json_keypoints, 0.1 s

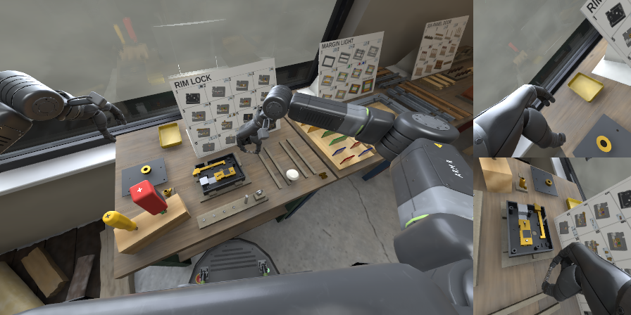R 465 -99 77, -12 -22 -97, 40 88 -24, 20, tips 15 22 125, 15 70 125, 6 45 63, -10 42 56, -22 42 51. L 519 350 174, 0 0 -100, -100 0 0, 66, tips 15 -6 124, 24 -87 126, 6 -87 125, -10 -40 66, -22 -39 59. Base. Head -6 51. Camera 103 -7 556, 57 -6 -82, -10 -100 1
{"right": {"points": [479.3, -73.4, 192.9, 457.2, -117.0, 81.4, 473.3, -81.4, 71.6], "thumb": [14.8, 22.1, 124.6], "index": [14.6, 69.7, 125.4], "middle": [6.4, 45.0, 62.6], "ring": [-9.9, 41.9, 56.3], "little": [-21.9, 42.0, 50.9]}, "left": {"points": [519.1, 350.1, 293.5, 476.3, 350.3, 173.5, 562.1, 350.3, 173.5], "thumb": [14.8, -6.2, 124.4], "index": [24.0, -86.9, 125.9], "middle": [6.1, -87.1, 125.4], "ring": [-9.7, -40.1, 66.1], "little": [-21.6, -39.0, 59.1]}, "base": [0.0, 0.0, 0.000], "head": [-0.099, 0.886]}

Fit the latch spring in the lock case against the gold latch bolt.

{"right": {"points": [471.1, -31.2, 197.8, 462.1, -79.1, 87.4, 465.5, -55.5, 79.8], "thumb": [16.0, 37.5, 121.4], "index": [16.5, 55.5, 122.4], "middle": [6.4, 45.0, 62.5], "ring": [-10.4, 41.4, 57.0], "little": [-21.2, 41.2, 51.5]}, "left": {"points": [519.2, 350.6, 293.2, 476.3, 350.6, 173.2, 562.2, 350.6, 173.2], "thumb": [14.9, -6.5, 124.6], "index": [23.6, -87.0, 126.0], "middle": [6.0, -86.5, 125.4], "ring": [-9.9, -40.4, 65.2], "little": [-21.4, -39.0, 59.1]}, "base": [-0.1, 0.0, 0.000]}
